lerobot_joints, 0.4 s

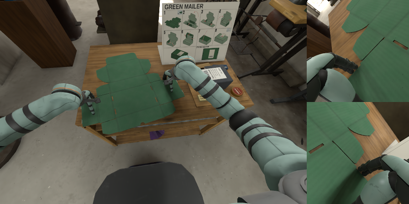R joints 49 35 -29 95 61 -95 58, 588 -162 18, -12 -3 -99, 97 21 -12, 81, tips 13 -10 103, 18 89 104, 4 89 105. L joints 45 58 -43 118 64 -100 103, 505 228 19, -13 -3 -99, -97 -21 13, 81, tips 13 10 103, 18 -89 104, 3 -91 105. Torso joints 144. Base. Head -8 46. Camera 204 -11 534, 48 -10 -87, -13 -99 4
{"right_j1.pos": 48.6, "right_j2.pos": 34.7, "right_j3.pos": -28.9, "right_j4.pos": 95.3, "right_j5.pos": 60.6, "right_j6.pos": -95.1, "right_j7.pos": 58.2, "right_grip.pos": 100, "right_thumb_x.pos": 12.7, "right_thumb_y.pos": -10.5, "right_thumb_z.pos": 103.3, "right_index_x.pos": 17.7, "right_index_y.pos": 89.5, "right_index_z.pos": 104.1, "right_middle_x.pos": 3.7, "right_middle_y.pos": 89.4, "right_middle_z.pos": 105.0, "left_j1.pos": 45.1, "left_j2.pos": 57.5, "left_j3.pos": -43.1, "left_j4.pos": 117.5, "left_j5.pos": 64.0, "left_j6.pos": -100.4, "left_j7.pos": 102.8, "left_grip.pos": 100, "left_thumb_x.pos": 12.7, "left_thumb_y.pos": 10.4, "left_thumb_z.pos": 103.3, "left_index_x.pos": 17.8, "left_index_y.pos": -89.3, "left_index_z.pos": 104.2, "left_middle_x.pos": 3.5, "left_middle_y.pos": -90.7, "left_middle_z.pos": 105.4, "t1.pos": 144.0, "forward.pos": 0.0, "left.pos": 0.0, "turn_left.pos": 0.0, "pan.pos": -7.9, "tilt.pos": 46.0}

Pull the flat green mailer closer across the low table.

{"right_j1.pos": 41.1, "right_j2.pos": 36.0, "right_j3.pos": -29.0, "right_j4.pos": 109.5, "right_j5.pos": 59.7, "right_j6.pos": -105.9, "right_j7.pos": 74.3, "right_grip.pos": 100, "right_thumb_x.pos": 12.6, "right_thumb_y.pos": -10.3, "right_thumb_z.pos": 103.3, "right_index_x.pos": 17.8, "right_index_y.pos": 89.0, "right_index_z.pos": 104.3, "right_middle_x.pos": 3.8, "right_middle_y.pos": 86.2, "right_middle_z.pos": 105.8, "left_j1.pos": 42.7, "left_j2.pos": 61.0, "left_j3.pos": -42.3, "left_j4.pos": 119.9, "left_j5.pos": 63.6, "left_j6.pos": -94.0, "left_j7.pos": 94.1, "left_grip.pos": 100, "left_thumb_x.pos": 12.7, "left_thumb_y.pos": 10.3, "left_thumb_z.pos": 103.3, "left_index_x.pos": 17.8, "left_index_y.pos": -89.0, "left_index_z.pos": 104.3, "left_middle_x.pos": 2.8, "left_middle_y.pos": -85.6, "left_middle_z.pos": 106.4, "t1.pos": 143.7, "forward.pos": 0.0, "left.pos": 0.0, "turn_left.pos": 0.0, "pan.pos": -7.8, "tilt.pos": 45.9}
